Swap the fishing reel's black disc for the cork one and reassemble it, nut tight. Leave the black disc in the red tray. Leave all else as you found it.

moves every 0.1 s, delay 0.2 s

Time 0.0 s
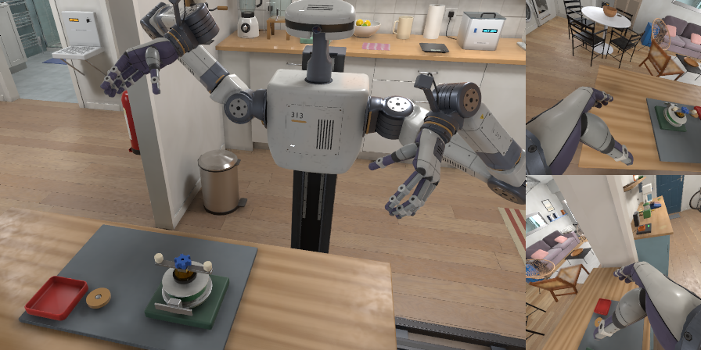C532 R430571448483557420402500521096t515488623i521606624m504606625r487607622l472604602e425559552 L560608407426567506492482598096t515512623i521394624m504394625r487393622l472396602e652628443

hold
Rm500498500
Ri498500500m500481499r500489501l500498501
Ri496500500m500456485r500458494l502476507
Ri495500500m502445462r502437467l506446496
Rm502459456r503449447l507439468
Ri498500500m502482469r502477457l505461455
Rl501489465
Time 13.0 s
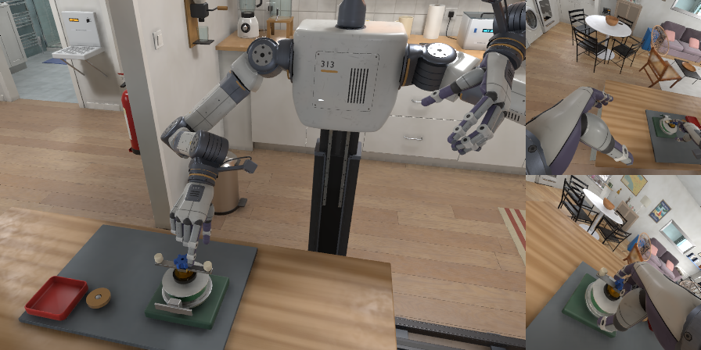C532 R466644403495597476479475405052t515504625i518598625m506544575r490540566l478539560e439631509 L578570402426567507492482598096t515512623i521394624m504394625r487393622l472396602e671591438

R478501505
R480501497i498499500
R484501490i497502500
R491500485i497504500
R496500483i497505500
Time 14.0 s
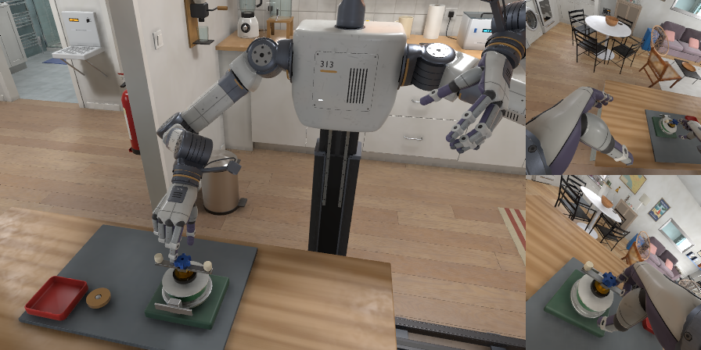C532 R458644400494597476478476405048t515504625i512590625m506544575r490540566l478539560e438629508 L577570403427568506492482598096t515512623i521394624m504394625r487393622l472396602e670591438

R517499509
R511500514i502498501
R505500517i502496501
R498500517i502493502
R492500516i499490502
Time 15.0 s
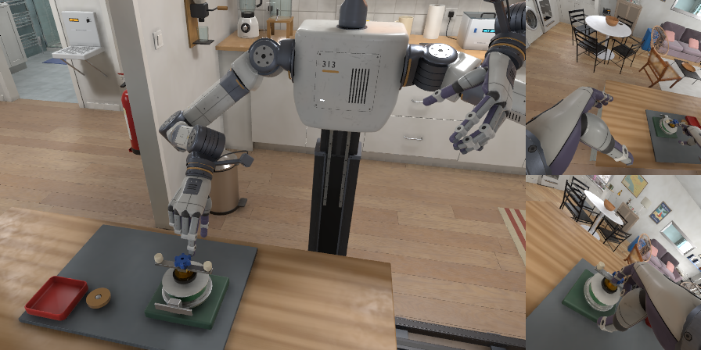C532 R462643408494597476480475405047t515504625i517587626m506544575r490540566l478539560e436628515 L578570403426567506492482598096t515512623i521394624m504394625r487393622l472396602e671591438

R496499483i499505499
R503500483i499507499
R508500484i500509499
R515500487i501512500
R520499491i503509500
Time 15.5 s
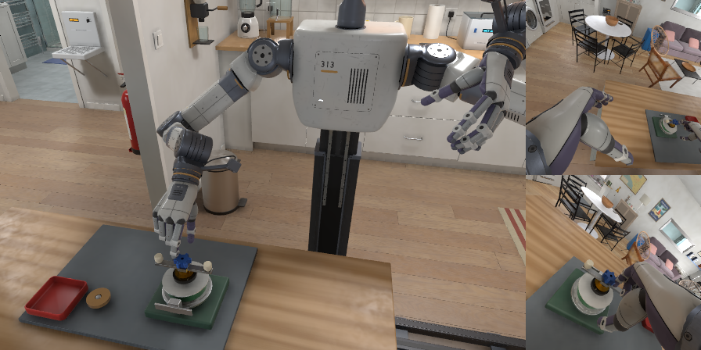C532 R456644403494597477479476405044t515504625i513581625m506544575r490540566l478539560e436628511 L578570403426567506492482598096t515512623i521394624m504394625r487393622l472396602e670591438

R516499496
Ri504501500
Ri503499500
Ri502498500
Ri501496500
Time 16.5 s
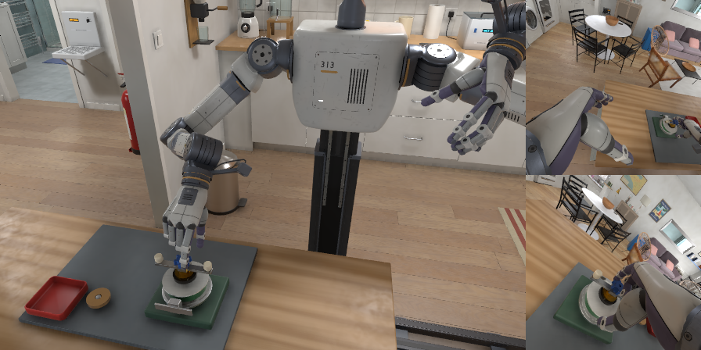C532 R463644400494597476479476405050t515504625i516594625m506544575r490540566l478539560e439631506 L578570403426567507492482598096t515512623i521394624m504394625r487393622l472396602e670591438

R495499517
R489500514i498494500
R484500510i499495500
R482500503e491489510
R483500496
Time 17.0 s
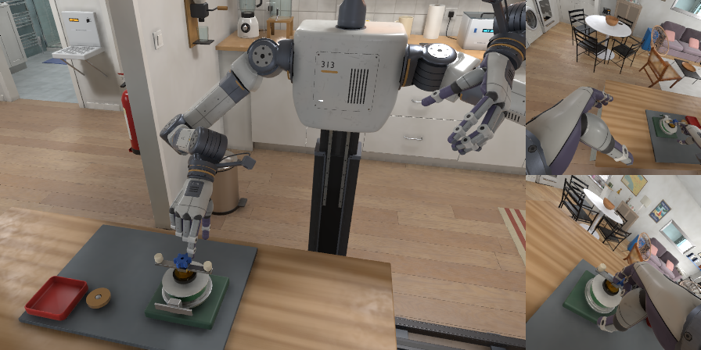C532 R464644407494597476479476405048t515504625i516589626m506544575r490540566l478539560e437630513 L578570403426567507492482598096t515512623i521394624m504394625r487393622l472396602e670591438

R485500490i499501500
R491500485i499505500
R497500482i499506500
R504500482i499507499
R511500485i500510499
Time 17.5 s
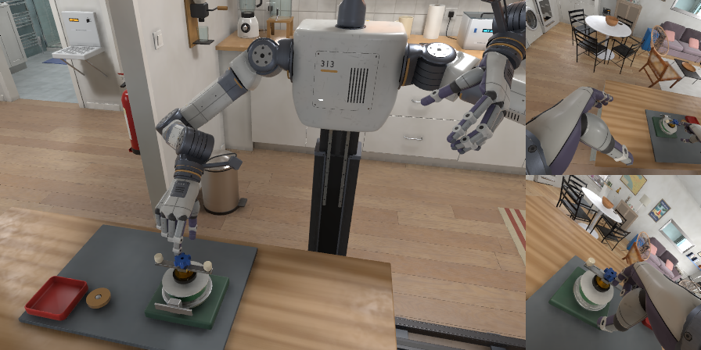C532 R457644405494597476479476405045t515504625i515584626m506544575r490540566l478539560e435627514 L578570403426567506492482598096t515512623i521394624m504394625r487393622l472396602e671591438

R518500489i502510499
R521499496
R521499503
R516499510i503499501
R511500514i502497501
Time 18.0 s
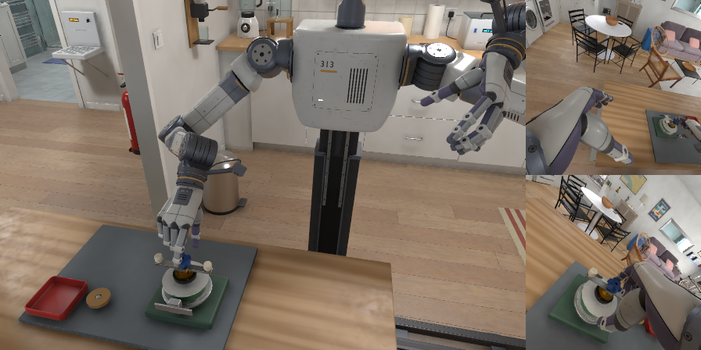C532 R461644399494597476479476405051t515504625i513595624m506544575r490540566l478539560e438630507 L577570402426567507492482598096t515512623i521394624m504394625r487393622l472396602e671591438

R504500517i502495501
R498500517i501492501
R490500516i499490501
R483501512i498489501
R478501505i496491501
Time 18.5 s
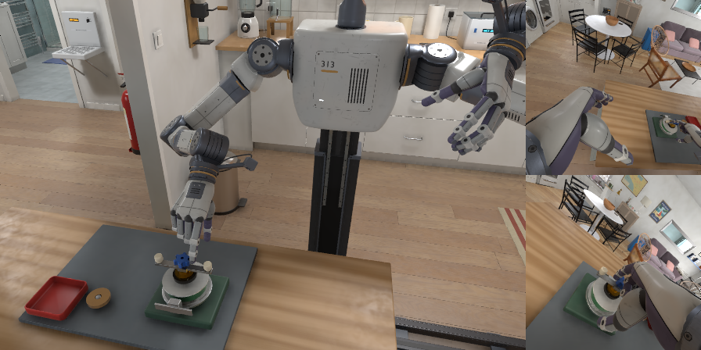C532 R466643405495597476480475405052t515504625i520597625m506544575r490540566l478539560e437630512 L578570402426567507492482598096t515512623i521394624m504394625r487393622l472396602e671591438

R480501497i497498500
R484501490i497501500
R490500486i497504499
R496500483i498506499
R502500483i499507499
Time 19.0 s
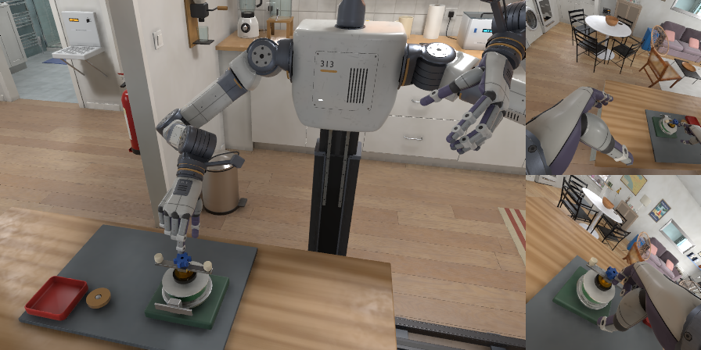C532 R458644407495597476479476405046t515504625i516585626m506544575r490540566l478539560e435627515 L577570403426567507492482598096t515512623i521394624m504394625r487393622l472396602e670591438

R508500485i500507500
R512500489i501503500
R507499490
R499498486
R493499486i501498500
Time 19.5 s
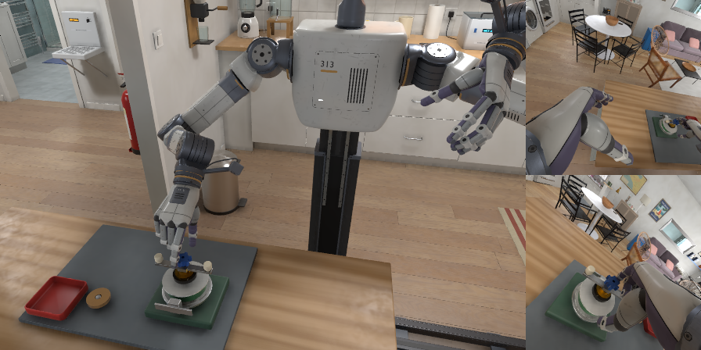C532 R459644399494597476479476405050t515504625i514593625m506544575r490540566l478539560e438629507 L578570402426567507492482598096t515512623i521394624m504394625r487393622l472396602e671591438

R495500490i501498500
hold
R500499500
hold
hold
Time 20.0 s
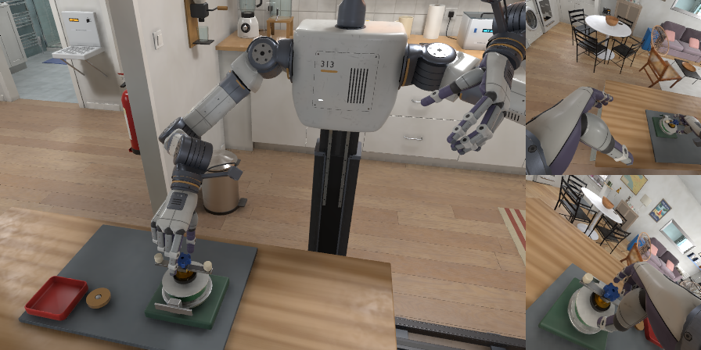C532 R458644395495597477479476405049t515504625i515591625m506544575r490540566l478539560e439629504 L577570403426567507492482598096t515512623i521394624m504394625r487393622l472396602e671591438

hold
R499501497504501499500t501504496i500491490
R499502495507502498500t501510489i501487483
R500502493511503497500t500511483i501490484
R500504493513504496500t499505488i500498492
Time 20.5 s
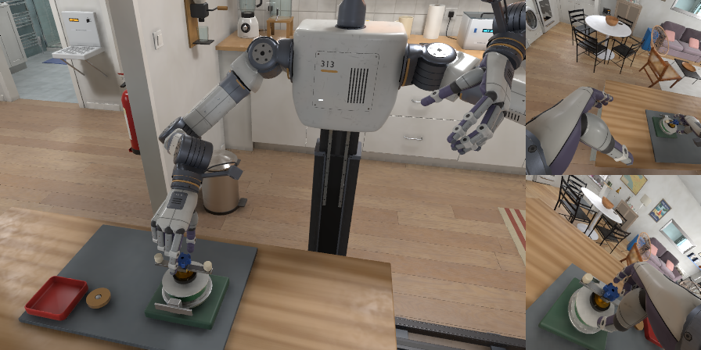C532 R458643395495597478479477405046t516505624i515588623m506544575r490540566l478539560e439629503 L578570403426567506492482598096t515512623i521394624m504394625r487393622l472396602e671591438

R500503494513503497500t499502493i500500498
R500503495510503498500t499500500i500499499m500500499
R500502498506501499500t500505500i501494498m500500497r500500498l500500498
Rt500502499i500498499m500500499r500500499l501500500
R500499500500500500500t501505497i500496499m500500499r500500498l501500499
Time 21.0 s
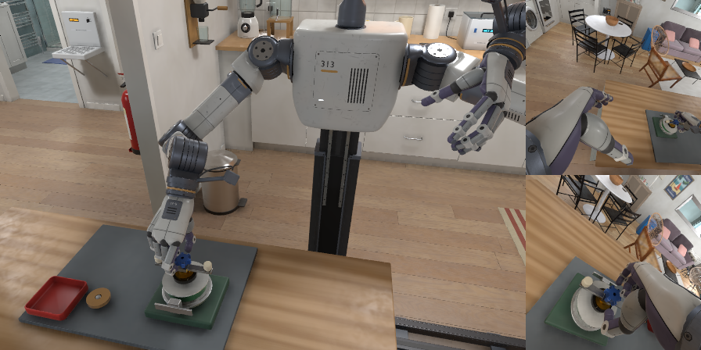C532 R458645392499600497473497404030t515515609i516577607m506544574r490540566l478539560e442626491 L578570403426567506492482598096t515512623i521394624m504394625r487393622l472396602e671591438

Rt501499498i500503501m500500502r500500501l500500501
hold
Rt501510500i501490501
Rt501511500
Rt501510500i501488500
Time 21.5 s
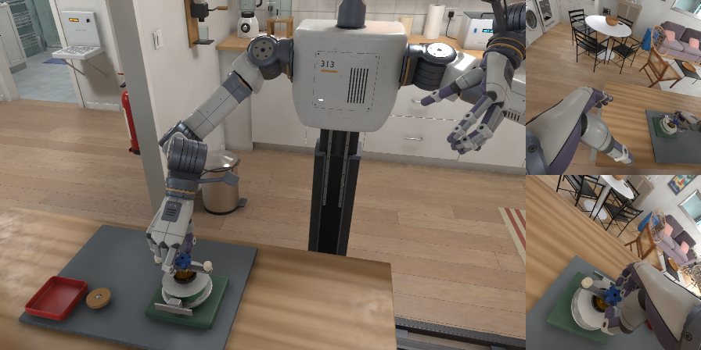C532 R458645392499600498473498404027t516518607i516576607m506544574r490540566l478539559e442626491 L578570403426567506492482598096t515512623i521394624m504394625r487393622l472396602e671591438

Rt501502500
Rt500495499i501498499
Rt500498498i501496497m500500497r500500498l501500498
Rt500503497i501494496r500500497
Ri501494497m500500497l501500497
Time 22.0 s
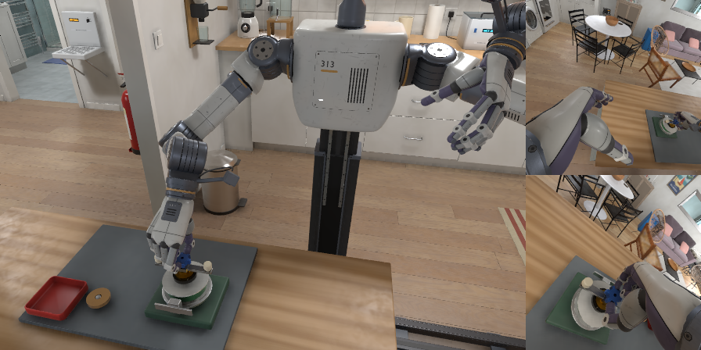C532 R458645392499600498473498404015t517525607i517565608m506544574r490540566l478539560e442626491 L578570403426567506492482598096t515512623i521394624m504394625r487393622l472396602e671591438

Rt500506499i501492498m500500497r500500497
R500498501i501491498m500500497r500500497l501500498
R500497500i501491497m500500497r500500497l501500498
R500496500m500500497r500500497l500500498
R500496500
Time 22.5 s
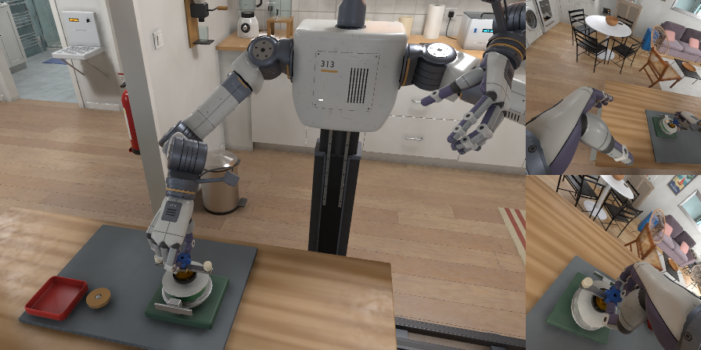C532 R458645392499600498473498404014t517526607i517565608m506544569r490540562l479539556e442626491 L578570403426567506492482598096t515512623i521394624m504394625r487393622l472396602e671591438

Rm500500497r500501497l500500498
hold
Rm500500497r500501498l500501498
hold
R500499500
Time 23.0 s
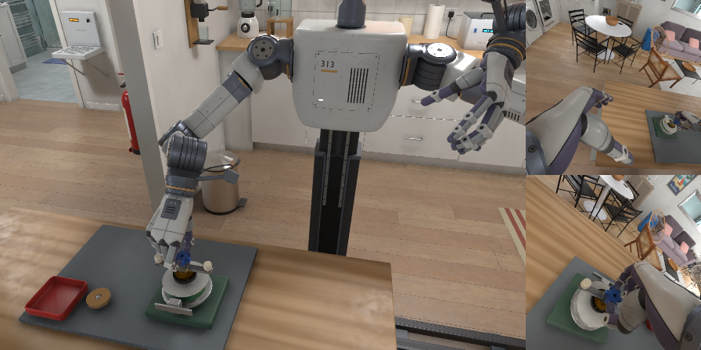C532 R458643392499600498473498404013t517526607i517565608m506544564r490541557l479540552e442626491 L578570403426567507492482598096t515512623i521394624m504394625r487393622l472396602e671591438

R500492500m500501499r499501499l500501499
R498485501
R490482505
R480484510t500504497r500502499
R465492518
R454499523
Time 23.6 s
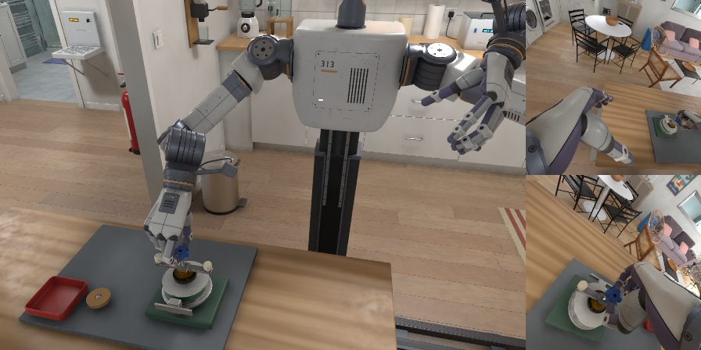C532 R457639393499600498473498404014t517526607i517565608m506545563r490542556l478541551e441624490 L578570403426567507492482598096t515512623i521394624m504394625r487393622l472396602e671591438

R449509526e478489539
R452518524
R465533518
R478547511
R490557505
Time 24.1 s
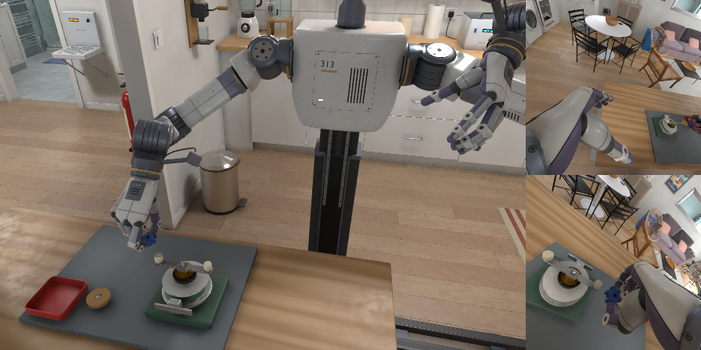C532 R435641404499600498473498404014t517526607i517565608m506545563r490543556l478541551e431620507 L577570403426567507492482598096t515512623i521394624m504394625r487393622l472396602e671591438

R496557502
R499551501
R500541500
R501528500
R501518500
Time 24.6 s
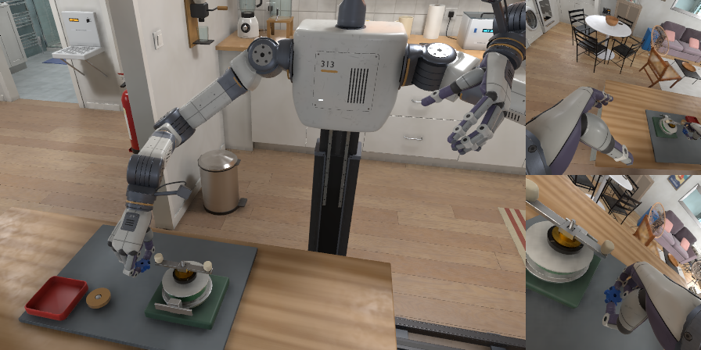C532 R431664406499600498473498404014t517526607i517565608m506545563r490543556l478541551e434626512 L578570403426567507492482598096t515512623i521394624m504394625r487393622l472396602e671591438

R500509500
hold
hold
hold
Rt500503499i501492497
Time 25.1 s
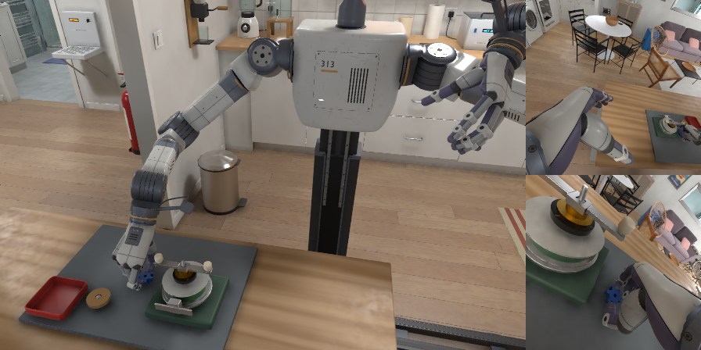C532 R431672406499600498473498404014t517526607i517565608m506545563r490543556l478541551e436629513 L578570403426567506492482598096t515512623i521394624m504394625r487393622l472396602e671591438

R500501500t500501499i501497499
Rt500499500i500501500
Rt500496500i500503500
Rt499494501i499505500
Rt497489501i498514499m500499505r500498503l500500503
Rt499493500i499511499m500498507r500499503l500499503
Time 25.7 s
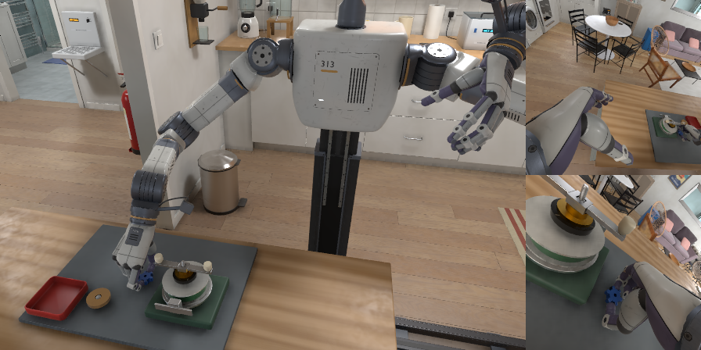C532 R431673406499600498473498404017t517524607i517567608m506545563r490543556l478541551e436629513 L578570403426567507492482598096t515512623i521394624m504394625r487393622l472396602e671591438

Ri499506499m500498508r500498506l501498506
Rt501500499m500500506r500499503
Rm500501504l500500503
Rm500501503r500498503l500500502
hold
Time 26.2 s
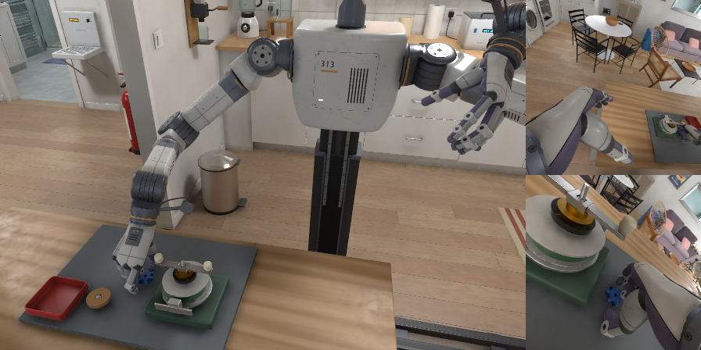C532 R431673406499600498473498404030t516516607i516578607m506543572r490541561l479539557e436629513 L578570403426567506492482598096t515512623i521394624m504394625r487393622l472396602e671591438

R500497500r500499503
R500486500l501500501
R500472500r500501501
R500456500r500501501
R501447500500499500500
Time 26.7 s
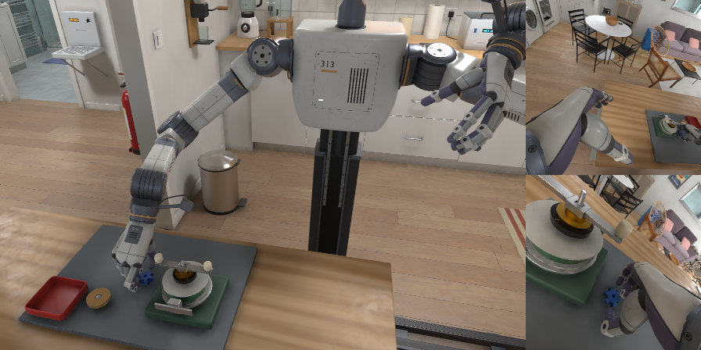C532 R431670406499600498473498404030t516516607i516578607m506544574r490539565l479539559e436628513 L578570403426567507492482598096t515512623i521394624m504394625r487393622l472396602e671591438

R505442497r500500501
R511444494500498500500
R526456486500498500500
R540473480499497500500
R549490475
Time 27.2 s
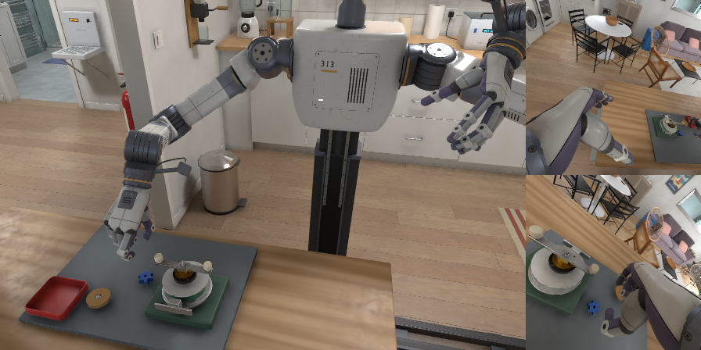C532 R435643404499600498475497403030t516516607i516578607m506544574r490540566l479539559e432620507 L578570403426567506492482598096t515512623i521394624m504394625r487393622l472396602e671591438

R550500475499498500500
R543504478500498500500
R533504483
R518502491
hold
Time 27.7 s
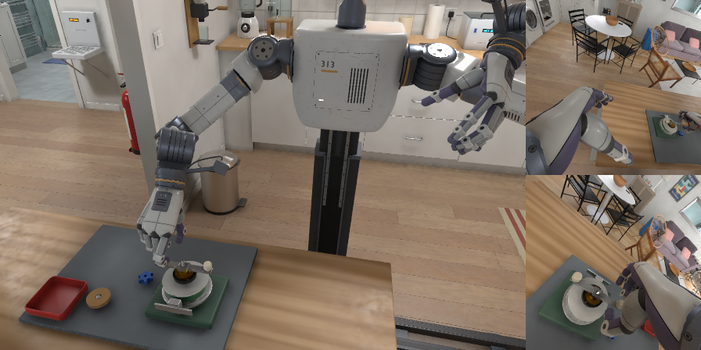C532 R456641393499600497478497403030t516516607i516578607m506544574r490540566l479539559e440624492 L578570403426567507492482598096t515512623i521394624m504394625r487393622l472396602e670591438

R500500500
hold
hold
R500510500t501505499i501495500
R500520500
